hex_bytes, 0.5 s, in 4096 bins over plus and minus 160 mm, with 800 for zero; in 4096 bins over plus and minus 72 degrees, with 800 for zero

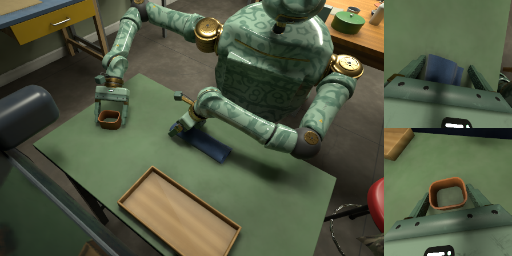R -257 646 564, -4 64 -76, -100 0 5, 86. L 3 649 562, -41 86 30, 59 0 81, 104. Base. Camera 1505, 5 76 64, 100 -7 0

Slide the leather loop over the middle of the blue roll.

7FB7FE8058038018029787F37718127FF7FA7FF6D2800800800
